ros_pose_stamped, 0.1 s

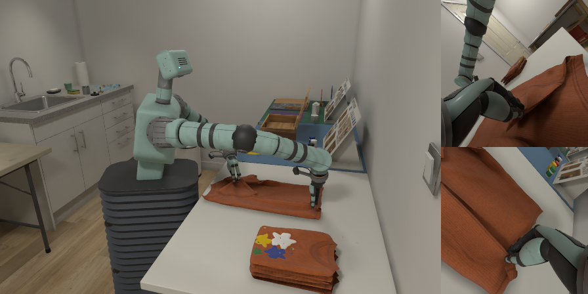R 624 -331 33, -16 -31 -94, 44 83 -35, 0, tips 13 34 105, 19 41 105, 5 41 106. L 354 -114 45, 9 -40 -91, -21 89 -41, 0, tips 11 -33 105, 18 -40 105, 2 -40 105. Base. Camera 197 -1400 690, 7 93 -35, 100 -9 -3
right_pose: {position: {x: 0.6241, y: -0.3307, z: 0.0326}, orientation: {x: -0.240, y: -0.955, z: 0.172, w: 0.042}}
right_gripper: {position: 0.0000}
right_thumb: {thumb_x: 0.0128, thumb_y: 0.0345, thumb_z: 0.1053}
right_index: {index_x: 0.0186, index_y: 0.0414, index_z: 0.1053}
right_middle: {middle_x: 0.0046, middle_y: 0.0411, middle_z: 0.1057}
left_pose: {position: {x: 0.3537, y: -0.1142, z: 0.0447}, orientation: {x: -0.112, y: 0.971, z: -0.211, w: 0.025}}
left_gripper: {position: 0.0000}
left_thumb: {thumb_x: 0.0107, thumb_y: -0.0330, thumb_z: 0.1049}
left_index: {index_x: 0.0184, index_y: -0.0396, index_z: 0.1047}
left_middle: {middle_x: 0.0018, middle_y: -0.0400, middle_z: 0.1052}
base: {forward: 0.0000, left: 0.0000, turn_left: 0.000}

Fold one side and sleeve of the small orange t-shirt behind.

right_pose: {position: {x: 0.6248, y: -0.3309, z: 0.0316}, orientation: {x: -0.239, y: -0.954, z: 0.174, w: 0.043}}
right_thumb: {thumb_x: 0.0165, thumb_y: 0.0665, thumb_z: 0.0883}
right_index: {index_x: 0.0143, index_y: 0.0195, index_z: 0.0926}
right_middle: {middle_x: 0.0040, middle_y: 0.0299, middle_z: 0.0990}
left_pose: {position: {x: 0.3502, y: -0.1162, z: 0.0428}, orientation: {x: -0.131, y: 0.967, z: -0.216, w: 0.030}}
left_thumb: {thumb_x: 0.0167, thumb_y: -0.0637, thumb_z: 0.0886}
left_index: {index_x: 0.0143, index_y: -0.0198, index_z: 0.0934}
left_middle: {middle_x: 0.0047, middle_y: -0.0311, middle_z: 0.0991}
